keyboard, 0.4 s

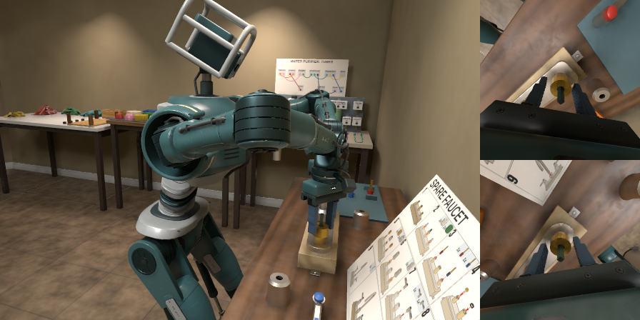R 211 361 744, -1 100 -1, -84 -1 -55, 50. L 271 362 936, 1 100 -1, 95 -1 30, 50. Base. Camera 458, 1 26 97, 100 -3 0

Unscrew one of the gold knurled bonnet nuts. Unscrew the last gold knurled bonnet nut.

R> f8 L> f7
